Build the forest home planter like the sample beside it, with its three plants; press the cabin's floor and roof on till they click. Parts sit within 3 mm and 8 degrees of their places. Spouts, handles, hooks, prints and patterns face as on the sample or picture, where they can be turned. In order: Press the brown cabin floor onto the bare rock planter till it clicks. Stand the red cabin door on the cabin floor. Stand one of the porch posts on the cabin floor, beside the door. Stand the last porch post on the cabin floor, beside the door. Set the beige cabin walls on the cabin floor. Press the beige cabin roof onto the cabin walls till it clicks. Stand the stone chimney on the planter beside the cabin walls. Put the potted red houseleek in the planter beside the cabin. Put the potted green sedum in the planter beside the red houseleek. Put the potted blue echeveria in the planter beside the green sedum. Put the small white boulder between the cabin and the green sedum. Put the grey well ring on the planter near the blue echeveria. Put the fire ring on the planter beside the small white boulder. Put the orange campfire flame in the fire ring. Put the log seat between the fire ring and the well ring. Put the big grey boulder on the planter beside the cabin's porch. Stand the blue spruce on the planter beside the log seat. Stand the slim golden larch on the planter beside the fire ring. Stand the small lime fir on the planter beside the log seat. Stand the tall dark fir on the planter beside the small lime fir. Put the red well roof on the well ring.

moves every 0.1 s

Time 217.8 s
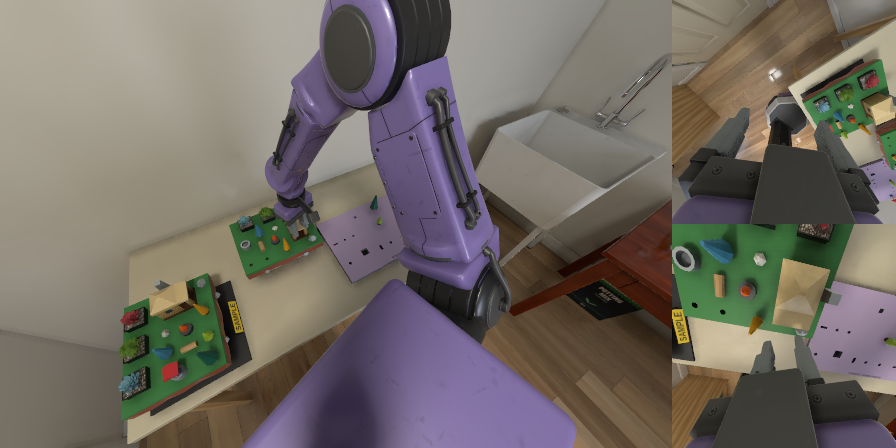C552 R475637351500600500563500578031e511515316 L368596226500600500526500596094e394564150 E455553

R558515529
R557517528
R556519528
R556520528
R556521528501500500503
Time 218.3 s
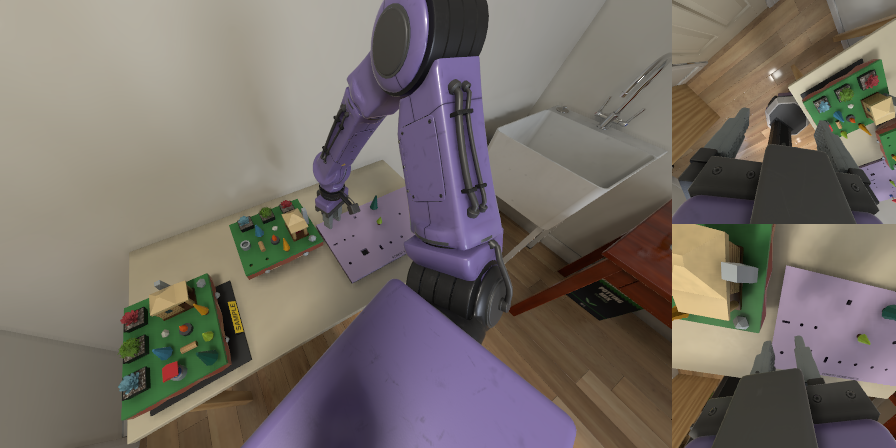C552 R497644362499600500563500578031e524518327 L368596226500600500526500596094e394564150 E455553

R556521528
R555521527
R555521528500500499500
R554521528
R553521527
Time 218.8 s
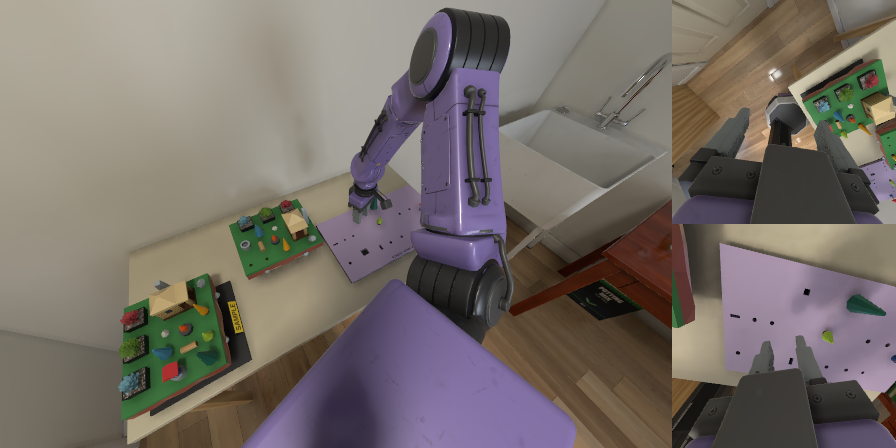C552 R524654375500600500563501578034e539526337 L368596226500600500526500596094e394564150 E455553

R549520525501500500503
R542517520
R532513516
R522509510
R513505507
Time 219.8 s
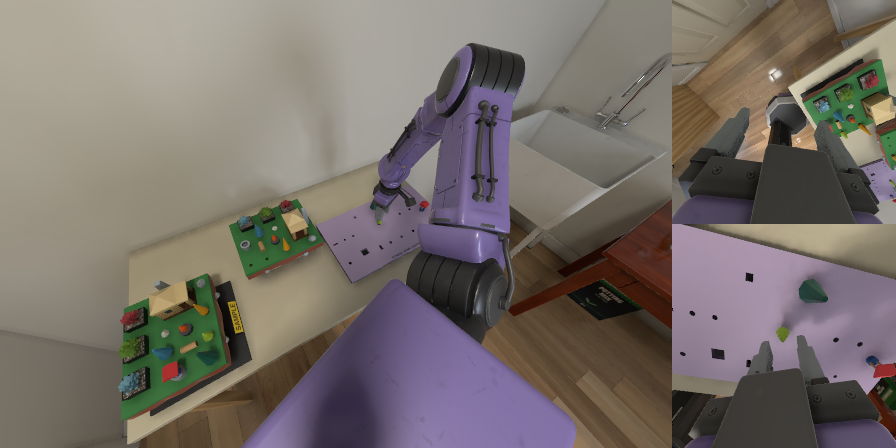C552 R543662385500600501563500578037e551535342 L368596226500600500526500596094e394564150 E455553

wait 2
R499506500
R499513500
R499523499
R499528500500499500500
R499526500
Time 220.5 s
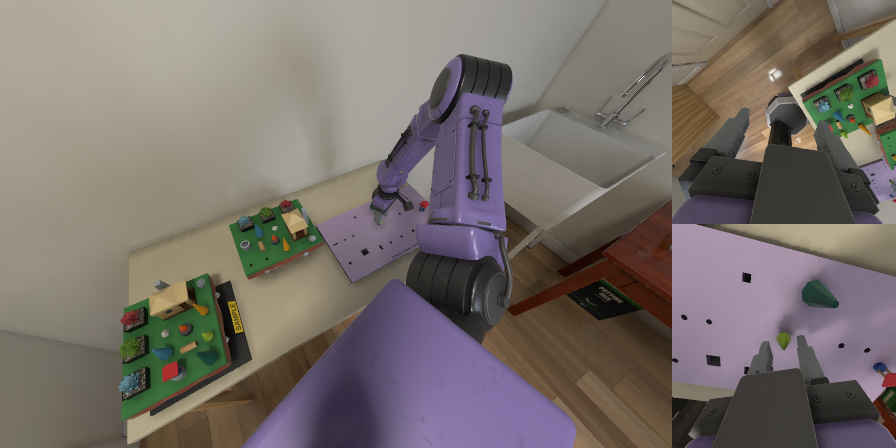C552 R542668385500600500562500578037e550540344 L368596226500600500526500596094e394564150 E455553

R500520500
R500510500500500500500
hold
hold
hold
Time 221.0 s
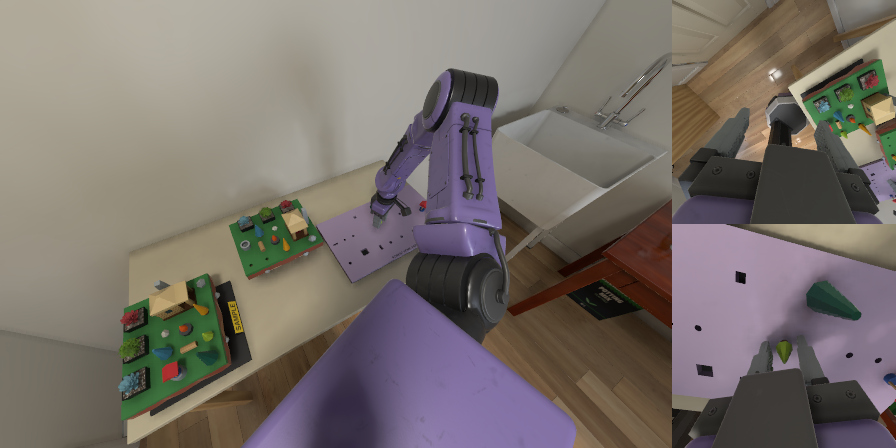C552 R542673385500600500562500578037e550544346 L368596226500600500526500596094e394564150 E455553

R500500500500500500463
hold
hold
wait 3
R500495500
R500488500e504491495
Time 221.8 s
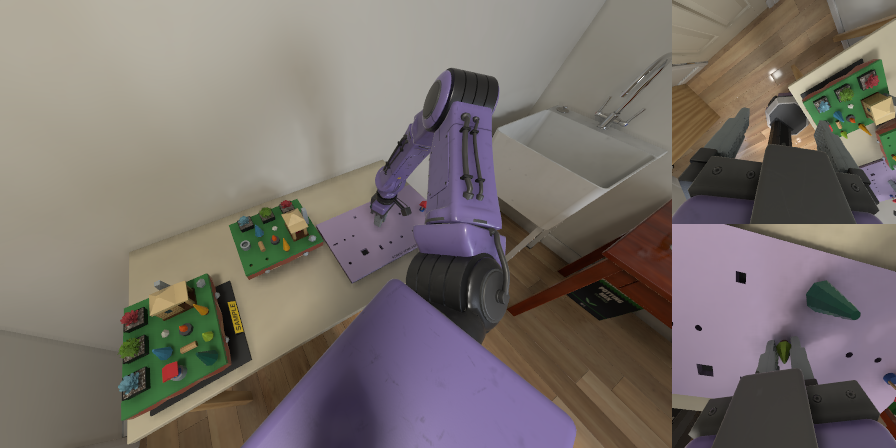C552 R542673384500600500562500578021e550544346 L368596226500600500526500596094e394564150 E455553

R500476500e505481490
R499466499e505474486
R492456495e499466481
R483451491
R469453484
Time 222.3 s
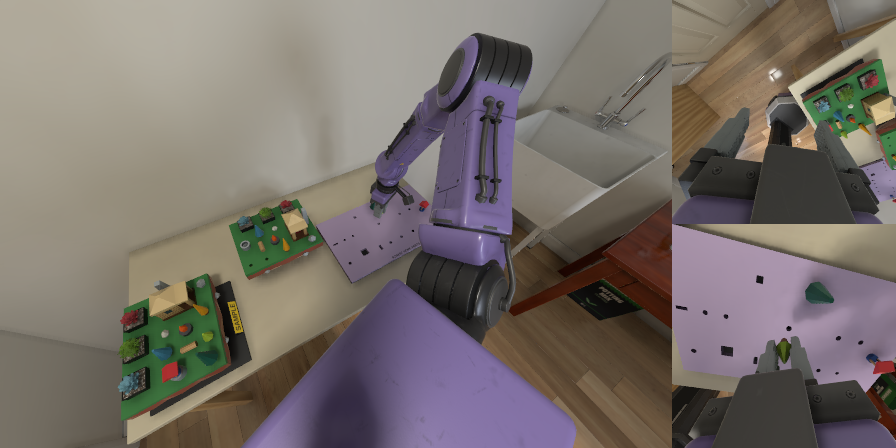C552 R539656383500600501562500578021e550532340 L368596226500600500526500597094e394564150 E455553

R458457479
R448463474
R445468473
R443472471
R442475470
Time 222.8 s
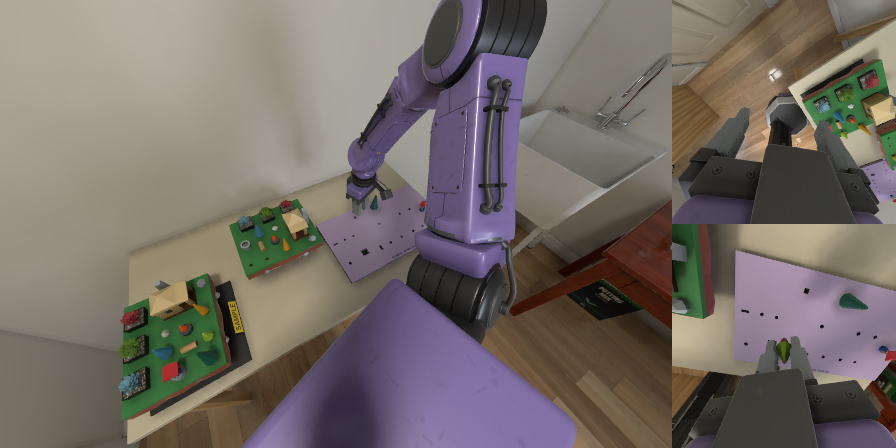C552 R517641372500600501562499578021e538518329 L368596226500600500526500596094e394564150 E455553

R441478470
R440480469
R439483470
R438485469
R438488469
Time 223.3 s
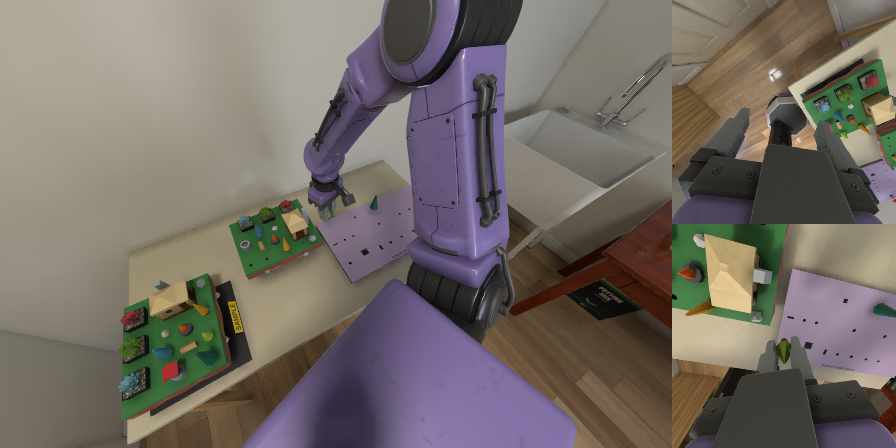C552 R491633359500600501562499578021e524512318 L368596226500600500526500596094e394564150 E455553

R437490469
R438493469
R437497469
R437503469
R438509469499501501500
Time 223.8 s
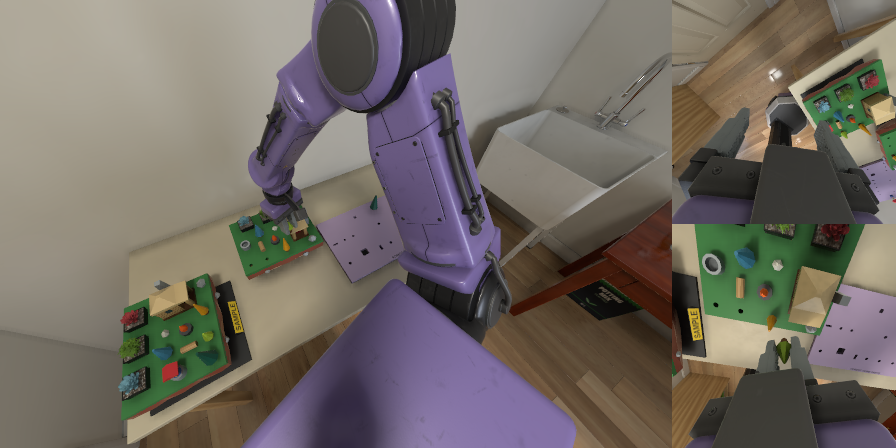C552 R464631346501600500562499578021e509513310 L368596226500600500526500596094e394564150 E455553

R442519471
R449527474
R463533481500500501500
R477532489
R489526495
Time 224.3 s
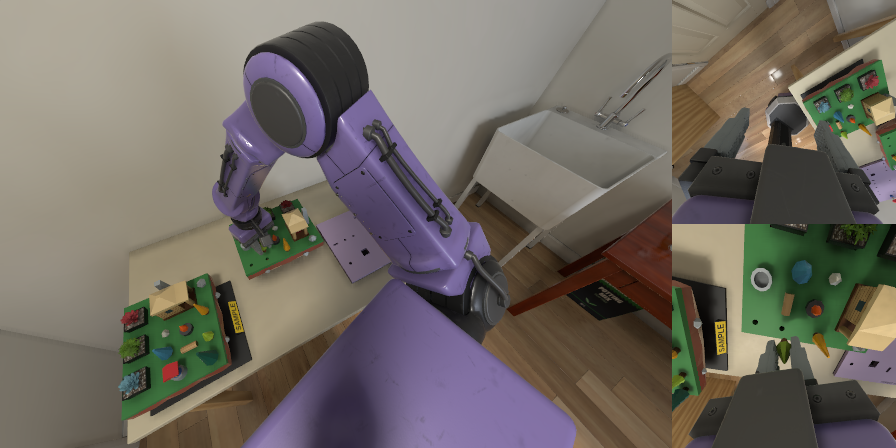C552 R446643337500600500563500578021e493523308 L368597226500600500526500596094e395564150 E455553

R496518499
R499509500
hold
R500501500
hold
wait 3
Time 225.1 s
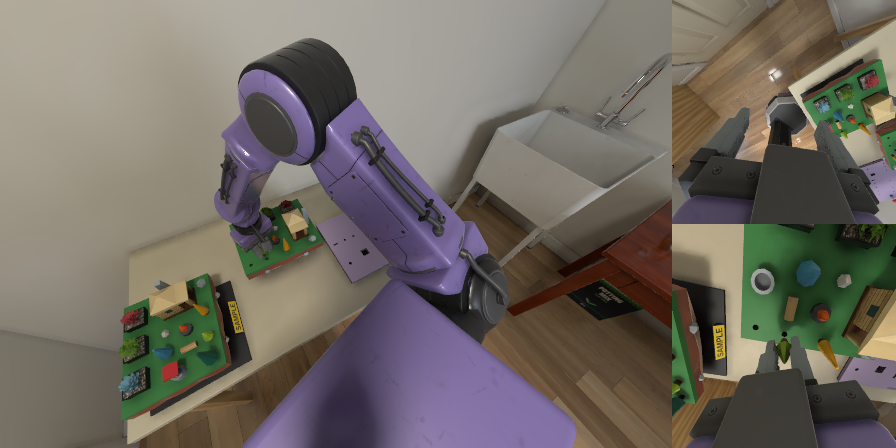C552 R445646336500600500563500578021e491526309 L368596226500600500526500596094e394564150 E455553

R501504500
R501510500
R501516499500499500500
R501518500
R501517500
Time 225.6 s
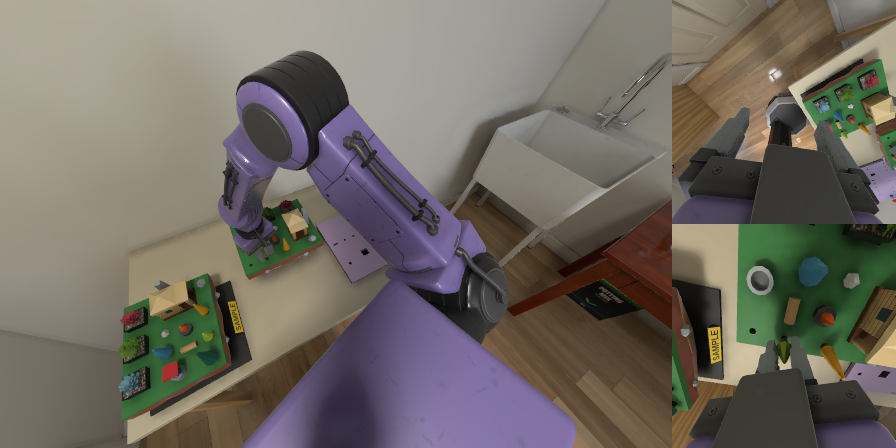C552 R446651336500600500562500578021e489529310 L368596226500600500526500596094e394564150 E455553

R501514500
R500511500
R500509500
R500508500
hold
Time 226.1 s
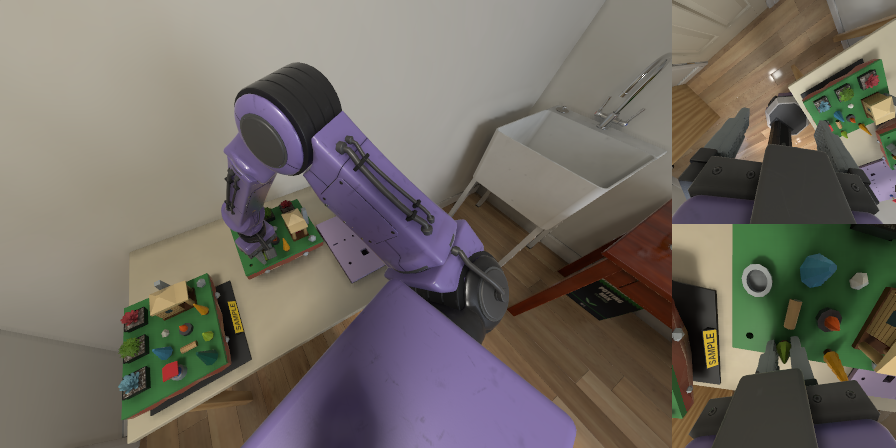C552 R445655337500600500562500578021e487531311 L368596226500600500526500596094e394564150 E455553

hold
hold
R501502500
R501500500500500500512
hold
hold
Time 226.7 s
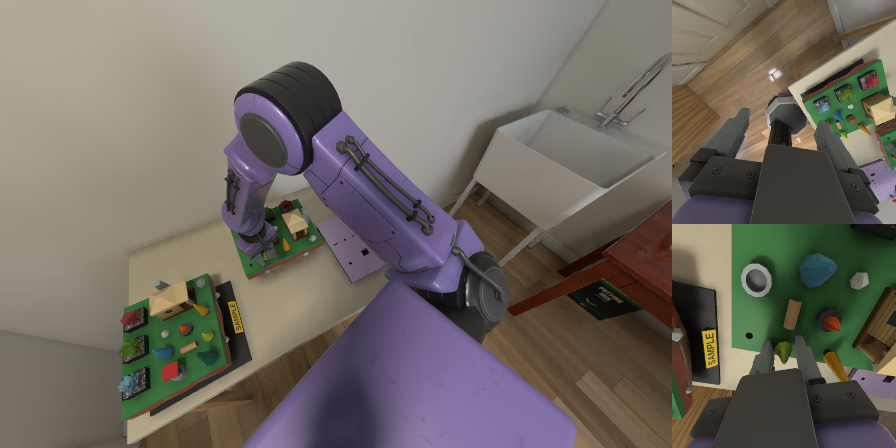C552 R446655336500600500562500578033e488531310 L368596226500600500526500596094e395564150 E455553

R500499500
hold
hold
hold
R500493500
R500485500
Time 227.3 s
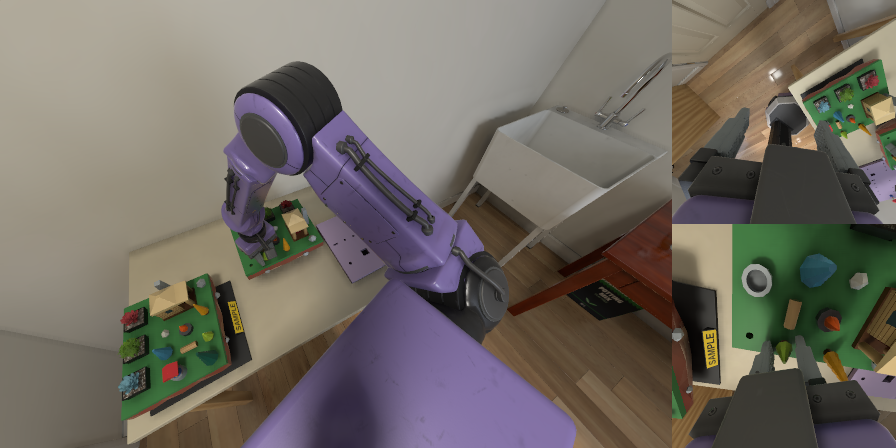C552 R446654336500600500562500578033e488531310 L368596226500600500526500596094e394564150 E455553

R500470500
R503461501
R512458508500502500500
R523463516499505499500
R537474527499509499500
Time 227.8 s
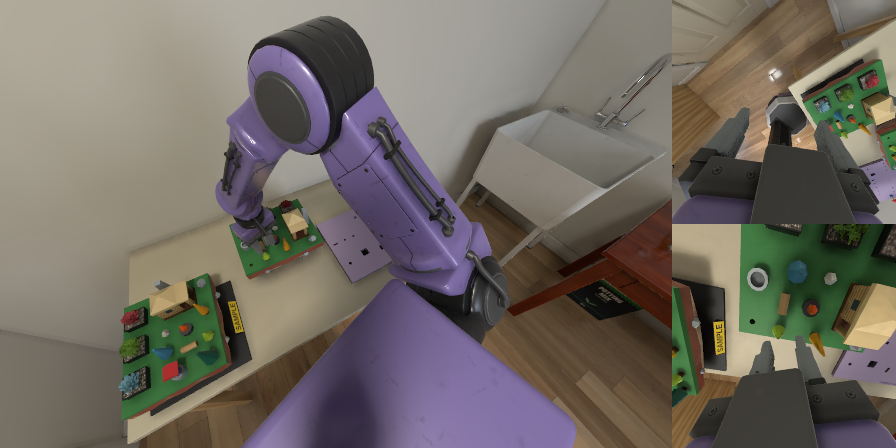C552 R449639339500600501564500577033e496521308 L368597226500600500526500596094e395564150 E455553

R546483534499511499500
R552492539500513500500
R554497539500513500500
R554501539500513500500
R554504538500513499503
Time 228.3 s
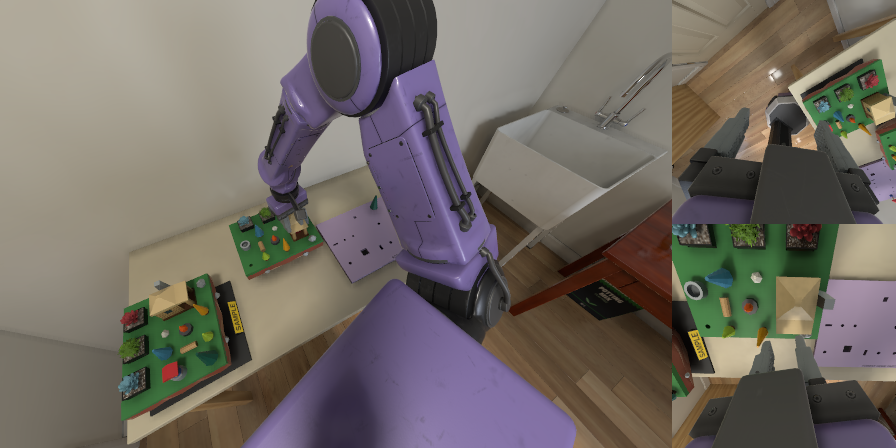C552 R470635354499600500577501564033e508516315 L368596226500600500526500596094e394564150 E455553

R554505539501513499500
R554507539501513499500
R554508539501513500500
R553509539500513500504
R553510539500513500500
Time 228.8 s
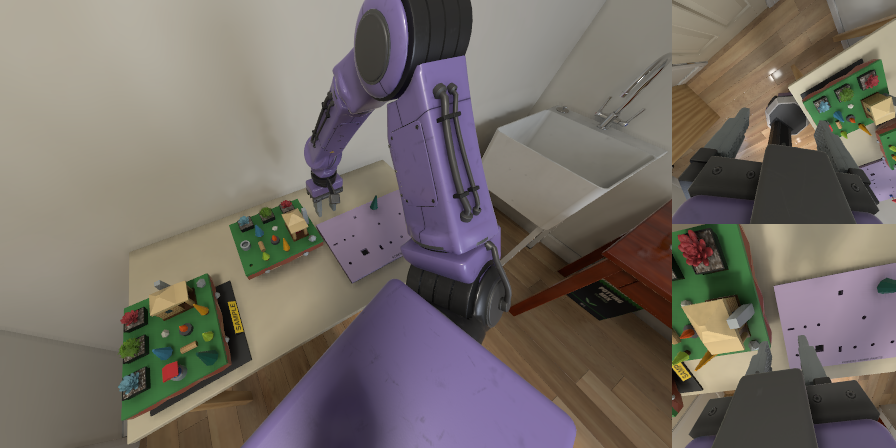C552 R494638371499600500588501548040e519518324 L368596226500600500526500596094e394564150 E455553

R553511539500513499500
R553513539501513499500
R553513538501513499505
R552514538501513500500
R552515537500513500500
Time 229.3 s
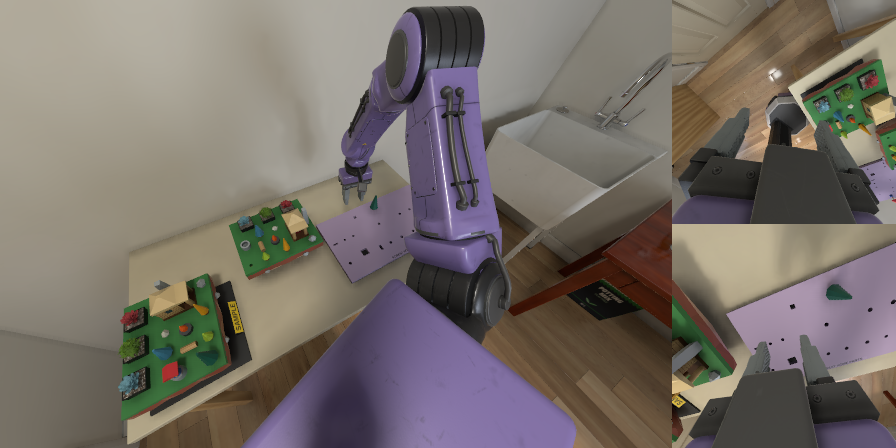C552 R517643387500600500596500530045e530525334 L368596226500600500526500596094e394564150 E455553

R550516537500512500500
R547517534500511499500
R539516528501509499500
R529514521501507500500
R519510514501505500500
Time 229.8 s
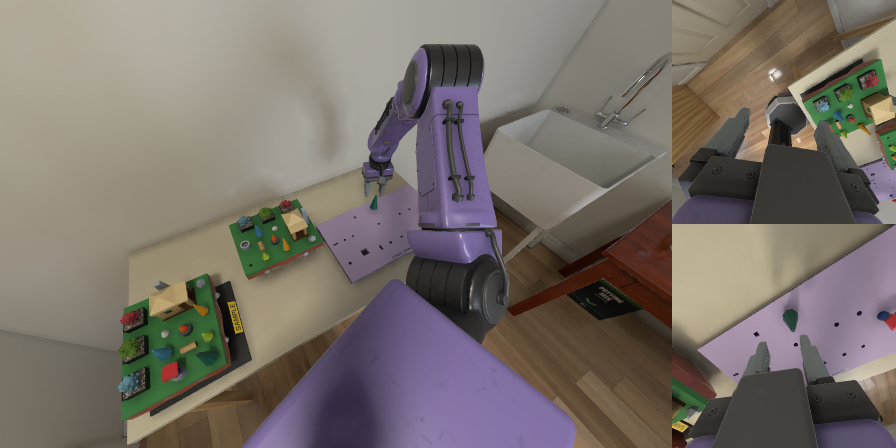C552 R536650401500600500599500514045e538535343 L368596226500600500526500596094e394564149 E455553

R511507508
R505503504
hold
hold
R500500500
R500500500500501500500
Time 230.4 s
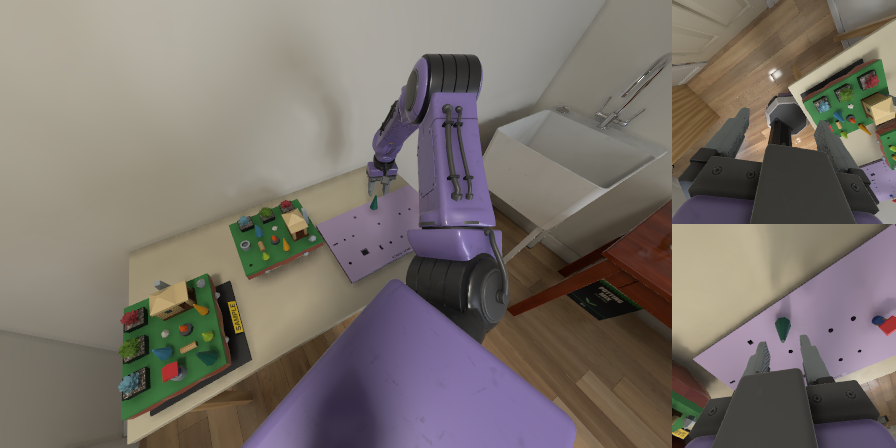C552 R539652403500600500599500512045e540538344 L368596226500600500526500596094e394564150 E455553

hold
hold
hold
R500507500
R499515500
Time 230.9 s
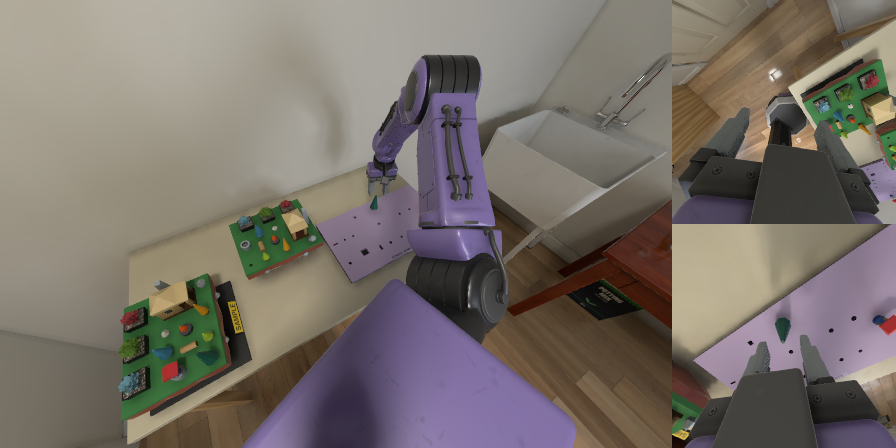C552 R539653404500600500599500511045e540538344 L368596226500600500526500596094e394564150 E455553

R499528500
R499536501
R500541501
R500540500
R500533499
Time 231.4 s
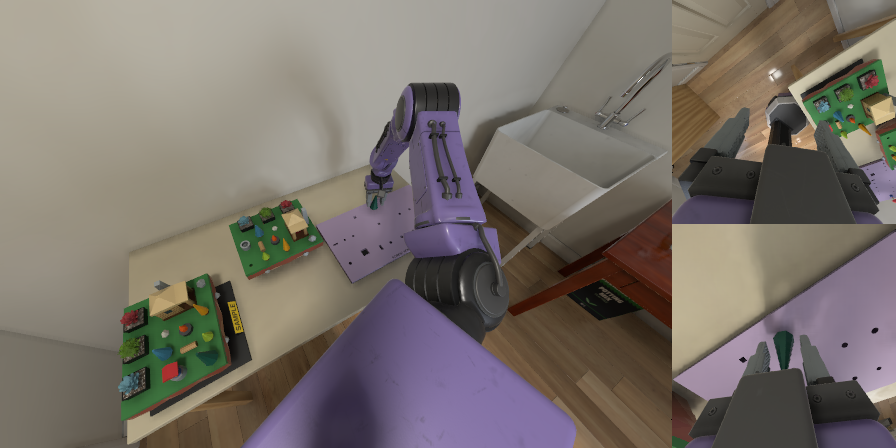C552 R539669403500600500599500511045e539549349 L368596226500600500526500596094e394564149 E455553

R500523499
R500512500
hold
hold
hold
R500500500500500500460
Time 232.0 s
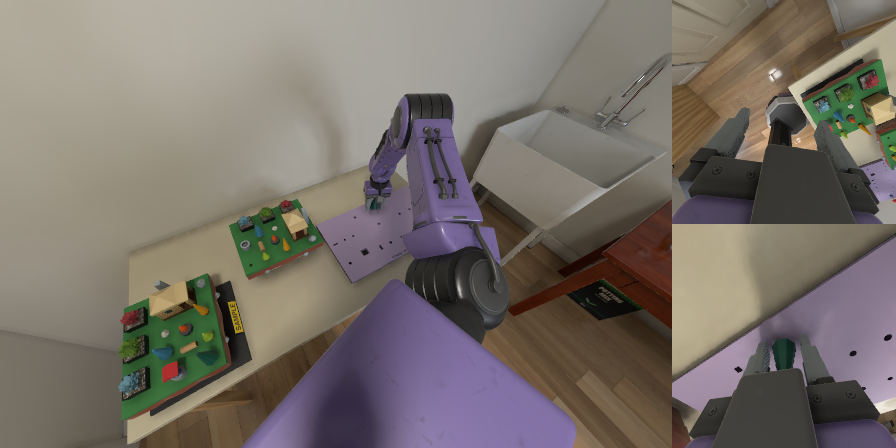C552 R539674404500600500599500511045e539553351 L368596226500600500526500596094e394564150 E455553

R500500500500500500460
R500500500500500500460
R500499500500500500490
R500499500500500500490
R500500500500500500490
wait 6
R500495500
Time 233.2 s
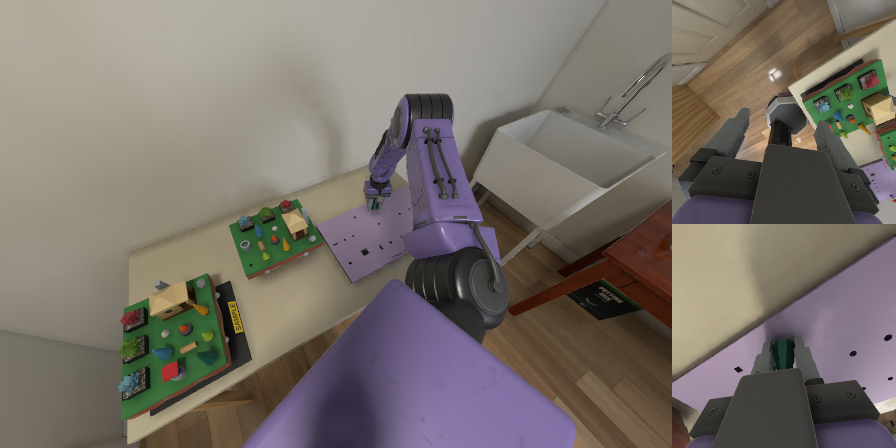C552 R539674404500600500599500511030e539553351 L368596226500600500526500596094e394564150 E455553

R500489500
R500478500
R499470498
R490461493
R480458485
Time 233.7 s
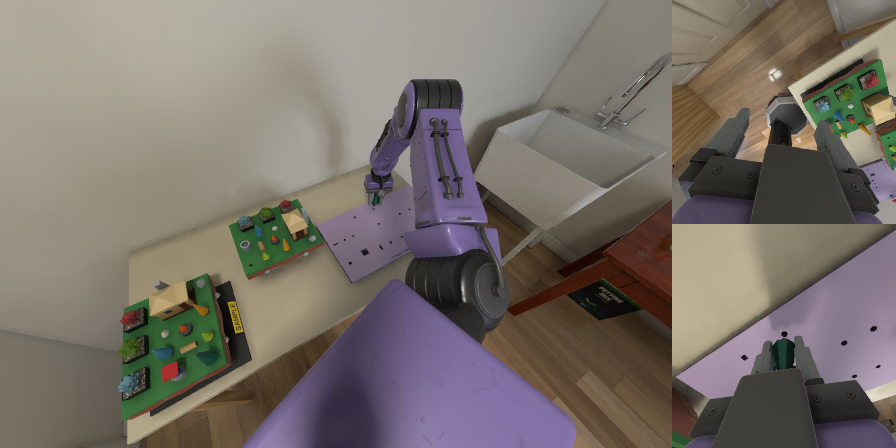C552 R538664403500600500599500511030e539546348 L368596226500600500526500596094e394564150 E455553

R468458477
R460462471
R454467467
R451471465
R450474464
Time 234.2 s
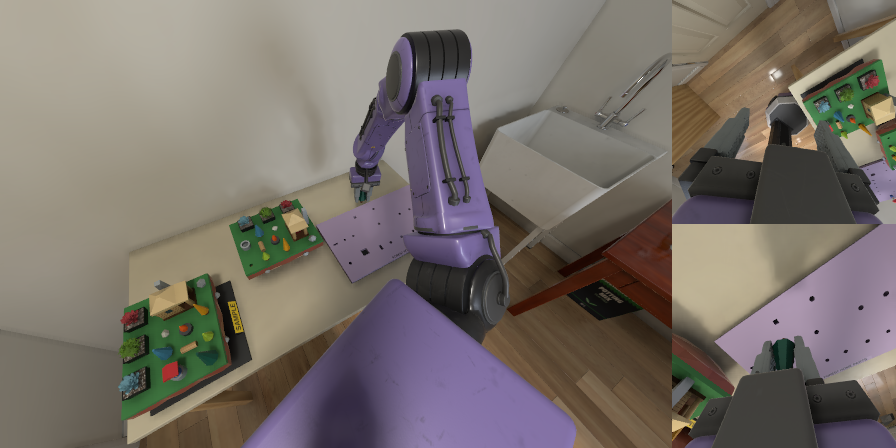C552 R521648391500600501599500511030e529529338 L368596226500600500526500596094e394564150 E455553

R449477464
R448479464
R447481463
R447482463
R447483462
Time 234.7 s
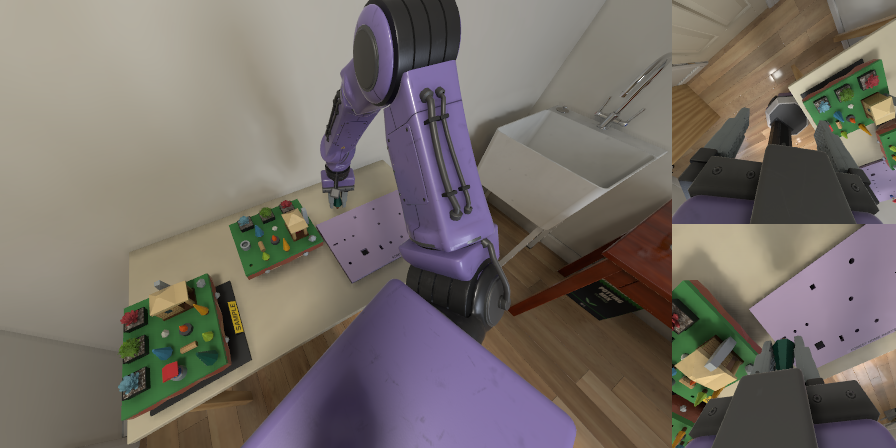C552 R499639376500600500599500511030e516519325 L368596226500600500526500596094e394564150 E455553

R447485462
R447486462
R447488462
R447490463
R446492463
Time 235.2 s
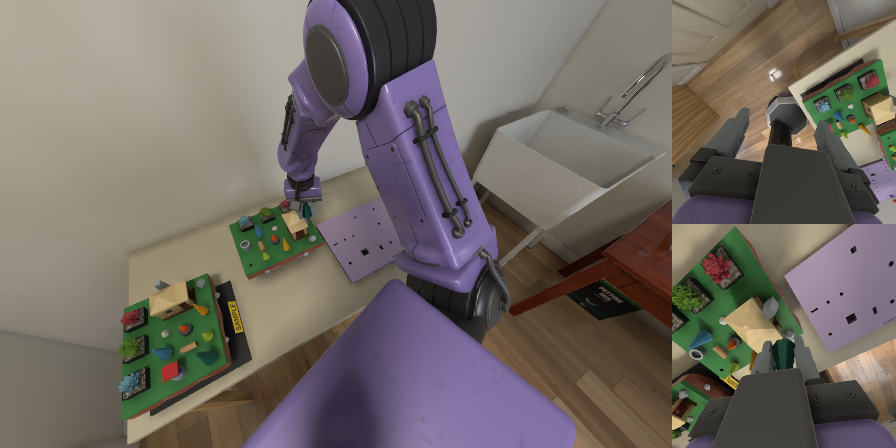C552 R476633359501600500599499511030e505516311 L368596226500600500526500596094e394564150 E455553

R446494463
R446497462
R446500462e480507482
R446505461e483510492
R448510463e486513502
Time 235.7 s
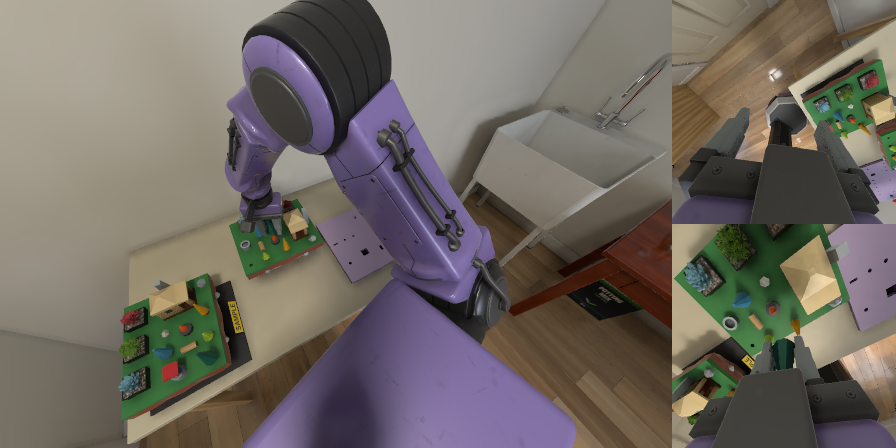C552 R452632343501600500599499511030e496518302 L368596226500600500526500596094e394564150 E455553

R452519466e485518511
R458526471e482522512
R470530479e483523512
R481529487e486521511
R491523494e491515509
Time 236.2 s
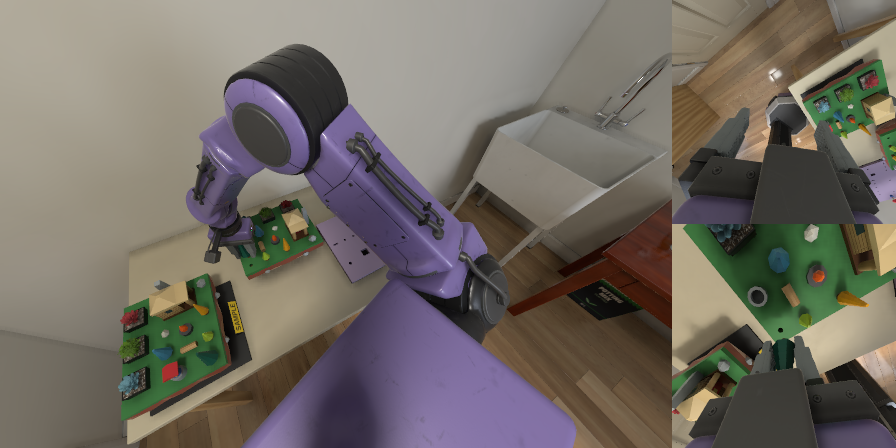C552 R435642331501600500599499511030e488527306 L368596226500600500526500596094e395564150 E455553

R497516498
R500508500
hold
hold
hold
hold
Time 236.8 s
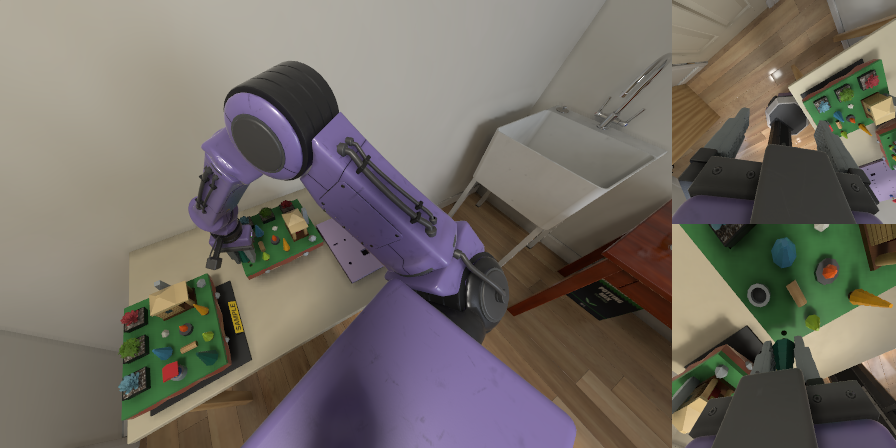C552 R434646331500600500599500511030e487530307 L368597226500600500526500596094e394564150 E455553

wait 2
R500505500
R500510500
R500516500
R500518500
R500517500
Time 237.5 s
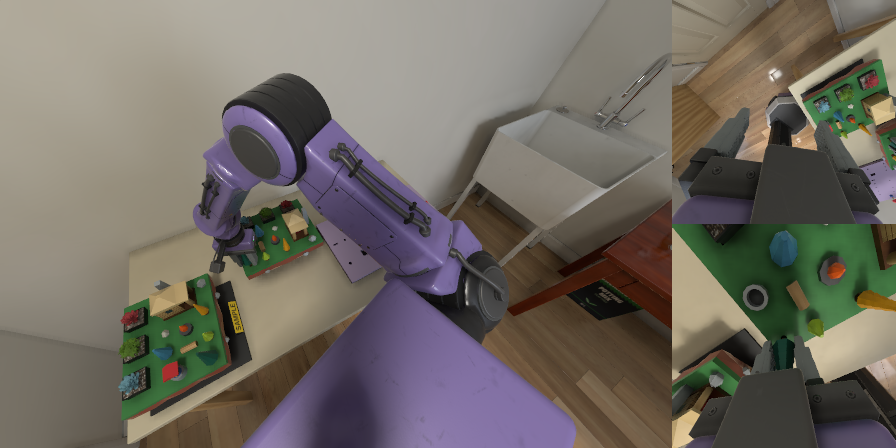C552 R434652331500600500599500511030e485533308 L368597226500600500526500596094e394564150 E455553

R500514500
R500511500
R501510500e499506505
Re500505506
hold
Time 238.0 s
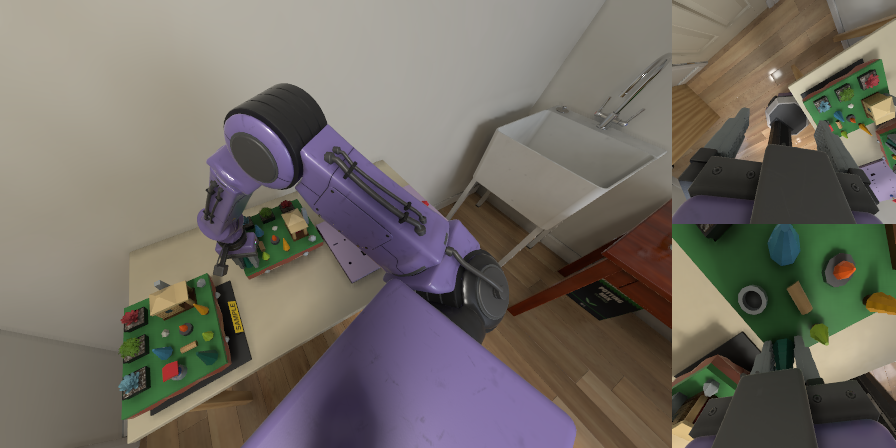C552 R434655331500600500599500511030e483536310 L368596226500600500526500596094e394564150 E455553

hold
hold
R501502500
R501501500500500500512
R501500500
hold
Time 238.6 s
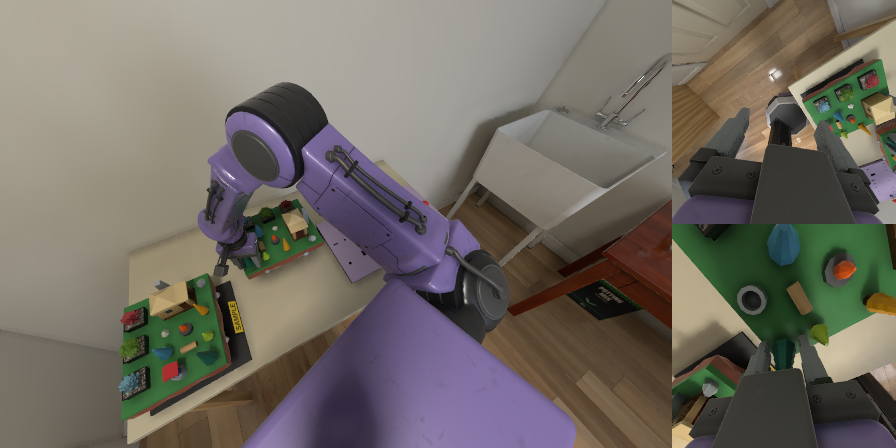C552 R435655331500600500599500511042e484535310 L368596226500600500526500596094e395564150 E455553

hold
hold
hold
hold
R500493500
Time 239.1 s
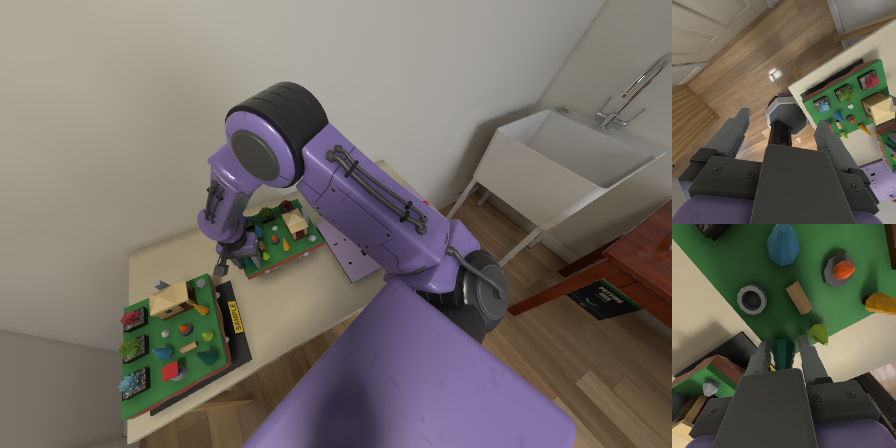C552 R434655331500600500599500511042e484535310 L368596226500600500526500596094e394564150 E455553

R500484500
R500468500
R500456500
R500454500
R503460501
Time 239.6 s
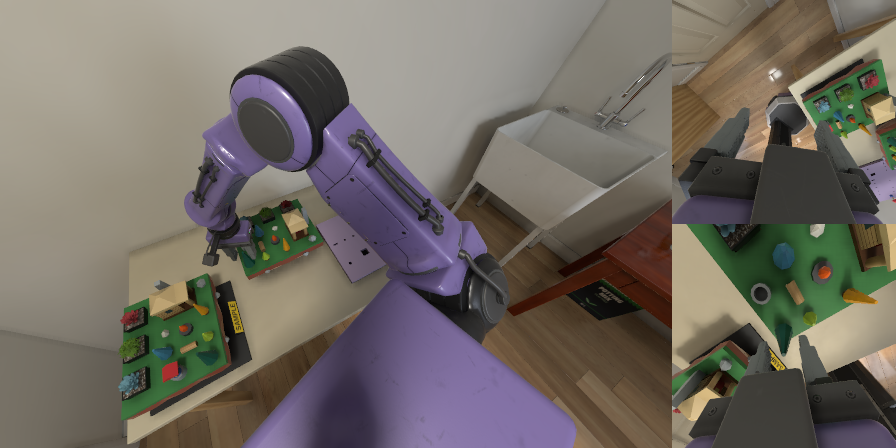C552 R434642331499600500599501511042e489527307 L368596226500600500526500596094e394564150 E455553

R513471506
R526480513500499499500
R543490521500497499500
R555496526500493499500
R562501529499491500500
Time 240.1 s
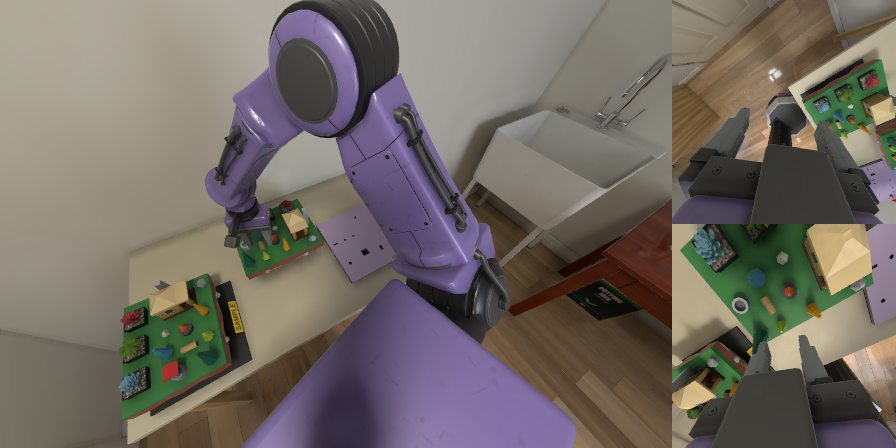C552 R450633338500600500599500516042e500519309 L368597226500600500526500596094e395564150 E455553

R563504529499490500500
R563506529500491500500
R563507529500491499500e539494522
R563508529500491499500
R563509530500491499500
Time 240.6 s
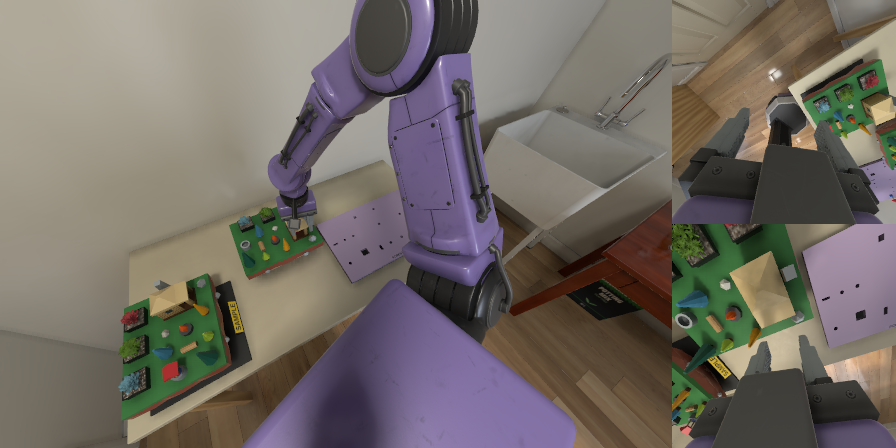C552 R477636350500600499595500530042e517515319 L368597226500600500526500596094e395564150 E455553

R563510530501491500500
R563510530501490500500
R563510529500490499500
R562510529500491499500
R562511530500491499500e543510514
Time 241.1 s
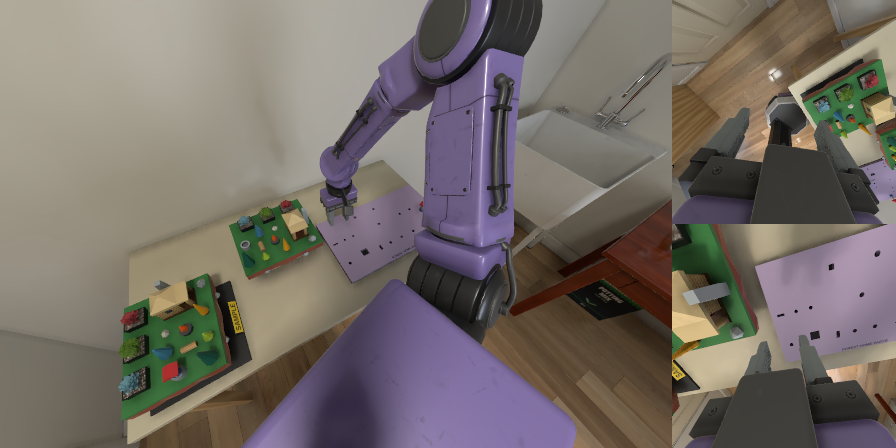C552 R504640363499600499590501543042e535516327 L368597226500600500526500596094e394564150 E455553

R562511530501491499500e545513513
R563512530501491499500e545515511
R563512531501491499500
R563512530501491499500
R563512531501491499500e531517507
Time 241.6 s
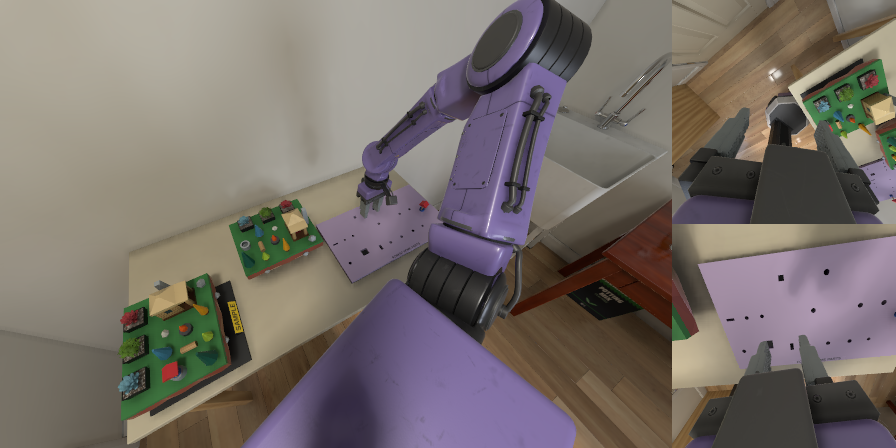C552 R531646375500600500583501556042e555523331 L368596226500600500526500596094e394564150 E455553

R563513531501491499500e521515507
R563513531500491499500e514516509
R563514530500491499500e511517510
R563514530501491500500e511520511
R563515530501491500500e510523512
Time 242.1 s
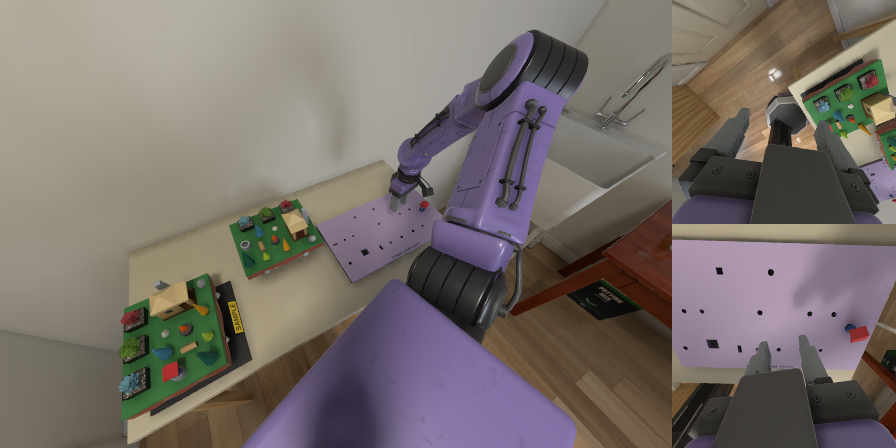C552 R559652388499600499575501566042e563531335 L368597226500600500526500596094e394564150 E455553

R562515530501491500500e511527513
R560515529501492499500
R557515528501494499500
R548514523
R538512519
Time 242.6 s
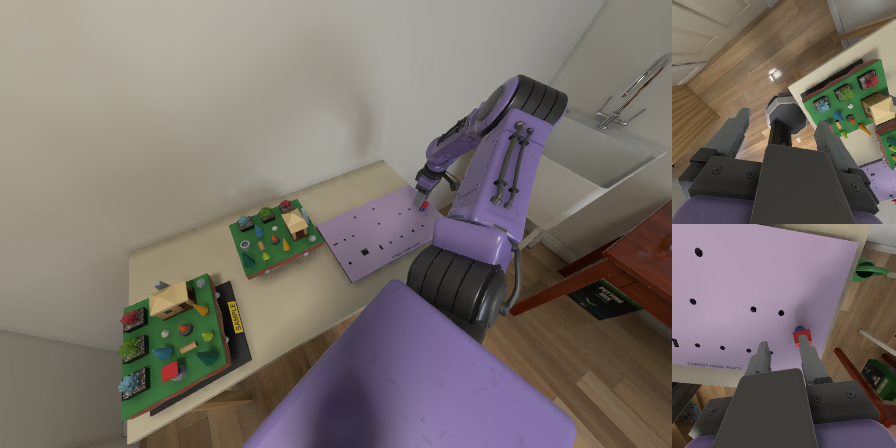C552 R583659399500600499568501573042e571544339 L368596226500600500526500596094e394564150 E455553

R525509513
R516506508
hold
hold
R500500500
hold
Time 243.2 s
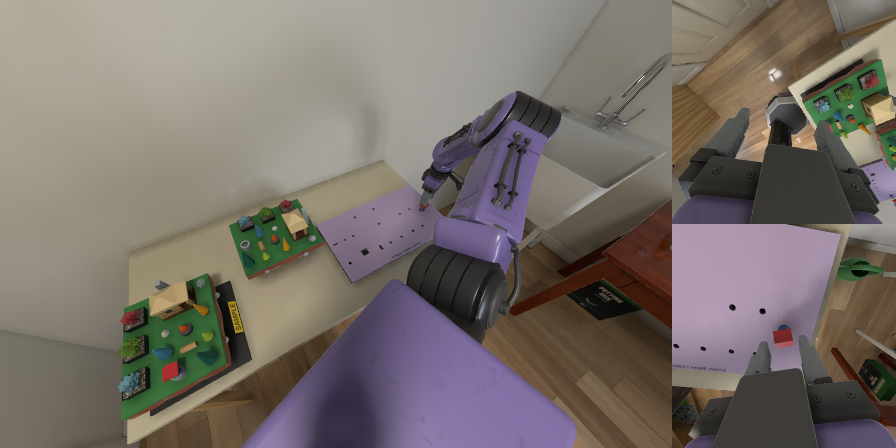C552 R588661402500600500568500573042e574550340 L368596226500600500526500596094e394564150 E455553

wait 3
R500503500
R500507500500499500500
R500513500
R500516500500498500500
R500516500
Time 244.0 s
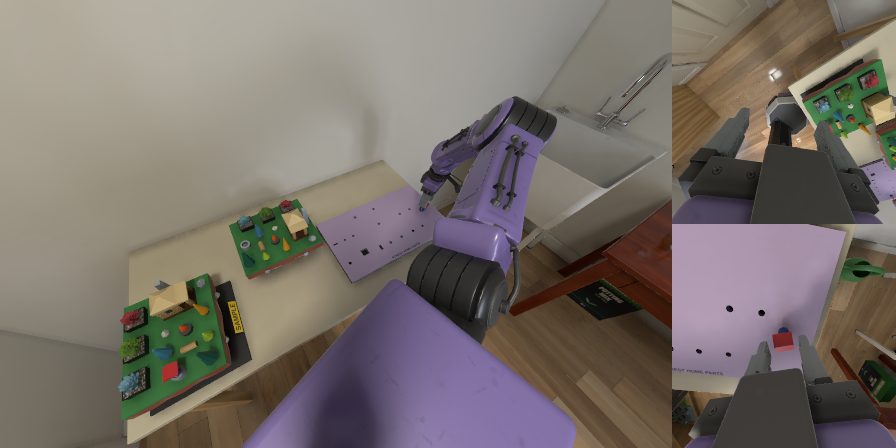C552 R588664402500600500567500574042e575553341 L368596226500600500526500596094e394564150 E455553

R500513500
hold
hold
hold
R500500500500500500460
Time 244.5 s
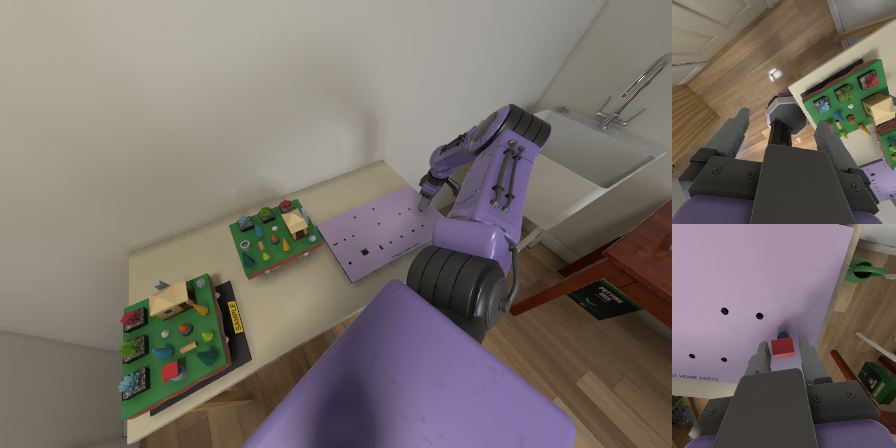C552 R588668402500600500567500574042e576556341 L368596226500600500526500596094e394564150 E455553

R500500500500500500460
R500500500500500500473
hold
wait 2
R499493500
R496486499
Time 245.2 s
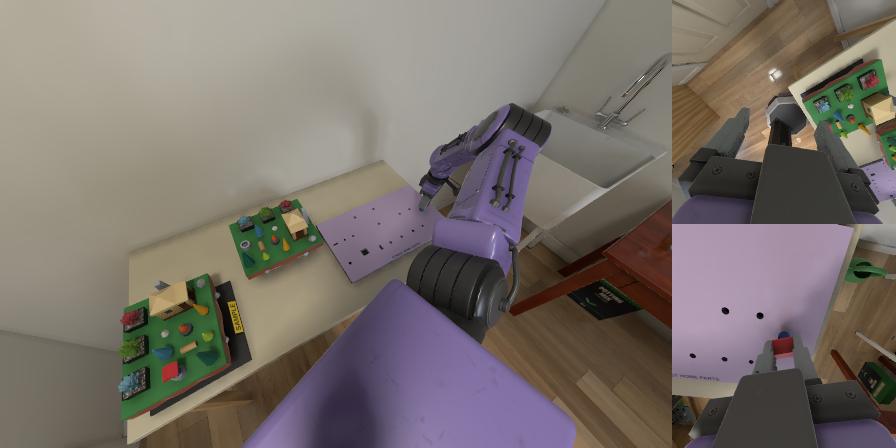C552 R588667402500600500567500574027e575556341 L368596226500600500526500596094e394564150 E455553

R485474495
R472466490
R458463485500502500500
R448465482499503500500
R443469479499504500500
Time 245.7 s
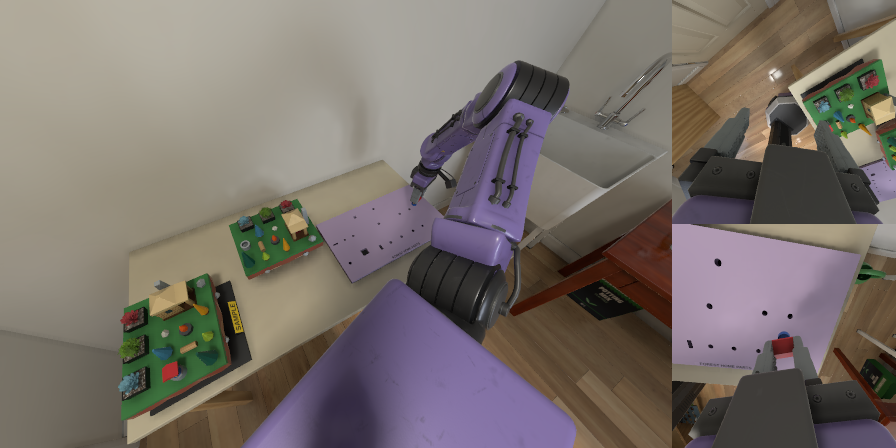C552 R573653397501600501568499573027e568540339 L368596226500600500526500596094e394564150 E455553

R440473479499504501500
R440475479499504501500
R439477479499504501500
R438478478500504500500
R437480478500504500500
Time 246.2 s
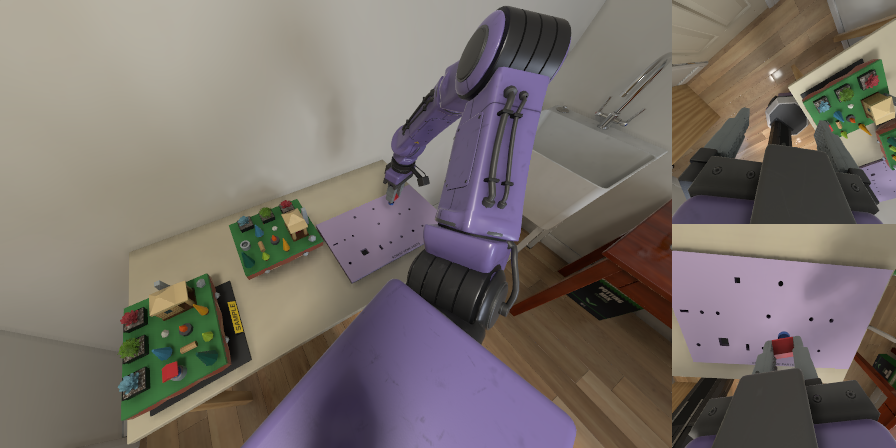C552 R547642388500600501573499569027e552525334 L368596226500600500526500596094e394564150 E455553

R436481478500504500500
R437482478499504501500
R437483478499504501500
R437483478499504501500
R437484478499504500500
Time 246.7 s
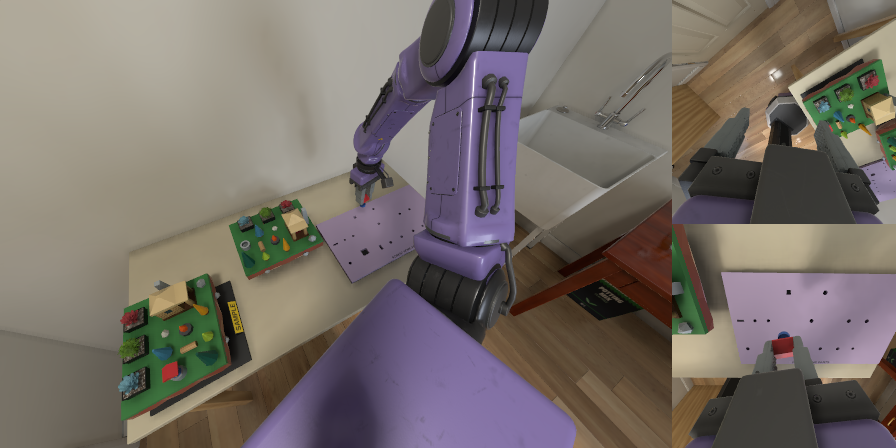C552 R520634379500600500577500564027e536516326 L368596226500600500526500596094e394564150 E455553

R436485478500504500500
R436487478500504501500
R436488478500504501500
R436488478499504501500
R436489478499504501500
